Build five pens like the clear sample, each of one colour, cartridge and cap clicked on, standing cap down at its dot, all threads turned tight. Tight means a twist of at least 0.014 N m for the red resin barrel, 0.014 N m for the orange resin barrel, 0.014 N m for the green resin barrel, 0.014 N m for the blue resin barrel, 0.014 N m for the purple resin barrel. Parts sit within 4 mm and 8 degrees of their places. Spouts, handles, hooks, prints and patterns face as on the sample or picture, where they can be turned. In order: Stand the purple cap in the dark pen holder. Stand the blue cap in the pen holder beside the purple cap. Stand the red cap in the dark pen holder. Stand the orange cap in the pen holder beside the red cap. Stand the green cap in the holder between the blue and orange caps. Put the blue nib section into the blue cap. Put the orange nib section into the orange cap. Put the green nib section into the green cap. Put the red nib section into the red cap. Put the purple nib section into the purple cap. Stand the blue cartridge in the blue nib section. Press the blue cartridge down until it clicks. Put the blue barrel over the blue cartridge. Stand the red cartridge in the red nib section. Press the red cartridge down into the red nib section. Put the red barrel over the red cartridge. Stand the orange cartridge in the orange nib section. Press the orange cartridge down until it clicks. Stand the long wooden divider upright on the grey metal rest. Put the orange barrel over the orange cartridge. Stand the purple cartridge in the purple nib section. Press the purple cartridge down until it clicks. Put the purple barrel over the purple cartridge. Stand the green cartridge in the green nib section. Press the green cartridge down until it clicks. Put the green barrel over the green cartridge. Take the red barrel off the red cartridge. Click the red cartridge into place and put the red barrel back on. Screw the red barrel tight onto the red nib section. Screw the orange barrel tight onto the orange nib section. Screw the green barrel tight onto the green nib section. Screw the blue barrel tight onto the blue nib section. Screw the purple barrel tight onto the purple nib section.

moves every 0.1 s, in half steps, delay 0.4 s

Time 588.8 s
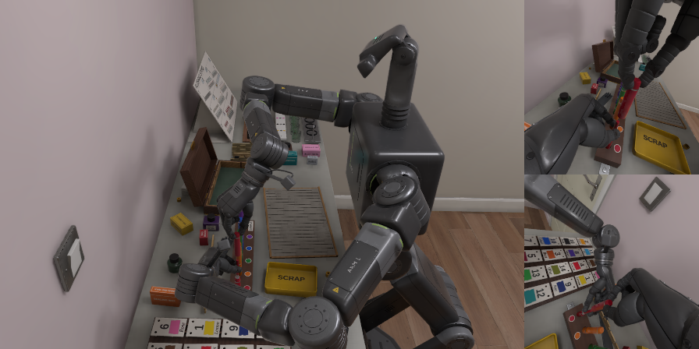C534 R487684463500600500418500443002t515535624i516559625m507545562r490543556l478542551e498633557 L486713462565567536549500413000t515462625i516443626m507457574r490460566l479461560e528670381

Lm500500497l500500498
Lm500500497r500500497l500500498
L501494501
L501492501m500500497r499500497l500499498
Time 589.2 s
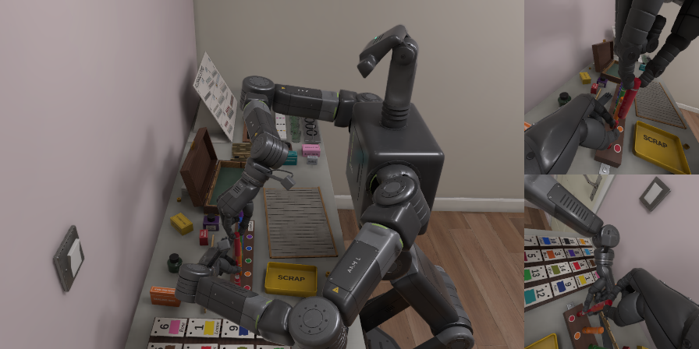C534 R487684463500600500418500443002t515535624i516559625m507545562r490543556l478542551e498633557 L486714462565567536549500413000t515461624i516444625m507457571r491460562l480461556e528670381

L501488501
L503490503m500500497r499499498l500499498
L503492503
hold
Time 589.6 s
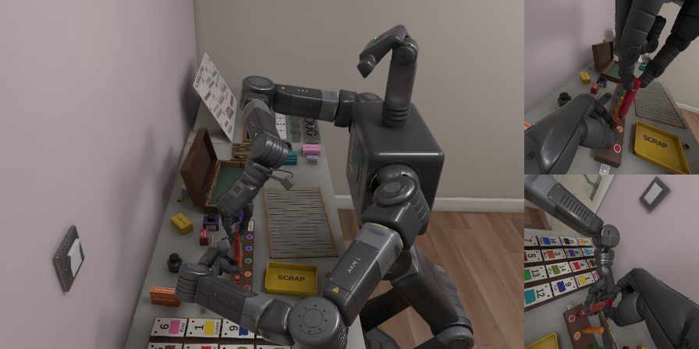C534 R487684463500600500418500443002t515535624i516559625m507545562r490543556l478542551e498633557 L486713462565567536549500413000t515461624i516444625m507456567r491460559l479461553e528670381

Lm500499498r500498499l500499499
hold
hold
L501502501
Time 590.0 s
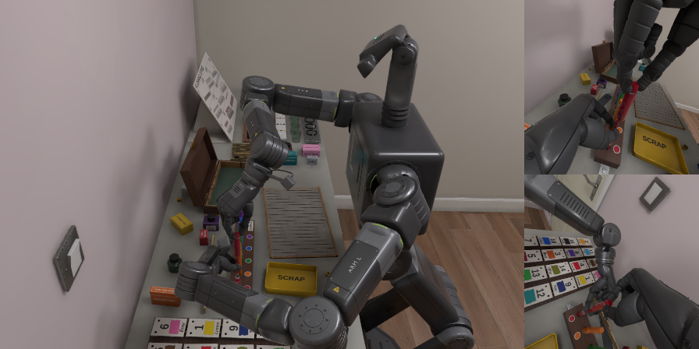C534 R487684463500600500418500443002t515535624i516559625m507545562r490543556l478542551e498633557 L486712462565567536549500413000t515461624i516444625m507456563r490459557l478459551e528670381

L501504501
L501508501
L501506501
L503504503
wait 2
